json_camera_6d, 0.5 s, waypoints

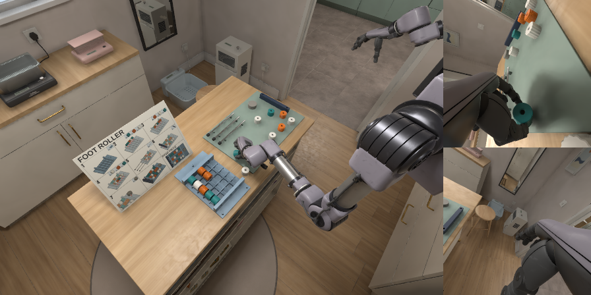R 657 -431 1092, 0 58 81, -50 -70 50, 96, tips 15 -12 123, 26 105 124, 5 106 125, -16 106 122, -40 102 103. L 80 23 1146, -46 34 82, -26 83 -50, 18, tips 14 -23 124, 22 -68 125, 5 -45 63, -12 -43 55, -28 -40 51. Base. Camera 1837, 0 -58 -81
{"right": {"position": [0.657, -0.431, 1.092], "rotation": [-0.863, 0.410, -0.294, -0.504, -0.702, 0.502], "gripper": 0.096, "thumb": [0.015, -0.012, 0.123], "index": [0.026, 0.105, 0.124], "middle": [0.005, 0.106, 0.125], "ring": [-0.016, 0.106, 0.122], "little": [-0.040, 0.102, 0.103]}, "left": {"position": [0.080, 0.023, 1.146], "rotation": [0.848, 0.441, 0.294, -0.260, 0.829, -0.496], "gripper": 0.018, "thumb": [0.014, -0.023, 0.124], "index": [0.022, -0.068, 0.125], "middle": [0.005, -0.045, 0.063], "ring": [-0.012, -0.043, 0.055], "little": [-0.028, -0.040, 0.051]}, "base": [0.000, 0.000, 0.000]}

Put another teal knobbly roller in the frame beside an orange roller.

{"right": {"position": [0.658, -0.431, 1.092], "rotation": [-0.863, 0.410, -0.294, -0.504, -0.702, 0.502], "gripper": 0.096, "thumb": [0.015, -0.012, 0.123], "index": [0.026, 0.105, 0.124], "middle": [0.005, 0.106, 0.125], "ring": [-0.016, 0.106, 0.122], "little": [-0.040, 0.102, 0.103]}, "left": {"position": [0.090, 0.033, 1.153], "rotation": [0.953, 0.302, 0.022, -0.243, 0.804, -0.542], "gripper": 0.003, "thumb": [0.017, -0.034, 0.122], "index": [0.021, -0.057, 0.122], "middle": [0.005, -0.045, 0.063], "ring": [-0.012, -0.043, 0.056], "little": [-0.027, -0.040, 0.051]}, "base": [0.000, 0.000, 0.000]}
